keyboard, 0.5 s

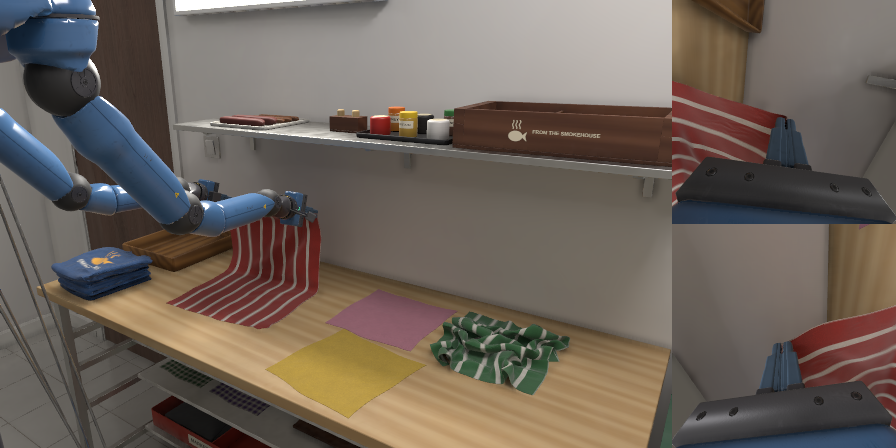R -81 465 1580, 49 37 79, -18 93 -32, 2. L -373 467 1762, 50 37 79, 20 -93 31, 2. Base. Camera 724, -1 30 95, 100 2 0

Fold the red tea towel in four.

R> a26 f46 s46 k3 j2 z3 L> a26 f46 s46 k3 j2 x2
